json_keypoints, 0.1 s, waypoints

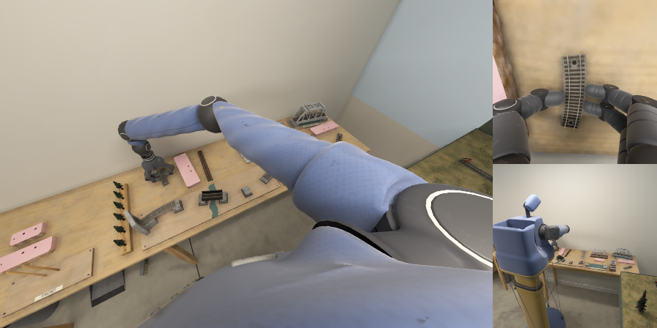R 816 246 1, 0 0 -100, -10 100 0, 29, tips 0 -27 158, 15 24 160, -15 24 160. Base. Head -21 52. Camera 129 -28 836, 57 -22 -79, -36 -93 0
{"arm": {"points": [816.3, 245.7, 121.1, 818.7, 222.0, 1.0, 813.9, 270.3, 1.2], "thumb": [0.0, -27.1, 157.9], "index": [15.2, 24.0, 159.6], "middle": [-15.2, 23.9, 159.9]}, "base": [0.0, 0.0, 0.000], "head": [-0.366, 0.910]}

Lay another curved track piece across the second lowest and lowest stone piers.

{"arm": {"points": [815.9, 245.6, 127.8, 818.3, 229.3, 7.7, 814.9, 263.5, 7.9], "thumb": [0.0, -23.0, 156.9], "index": [15.2, 21.0, 158.6], "middle": [-15.2, 21.3, 159.0]}, "head": [-0.352, 0.910]}
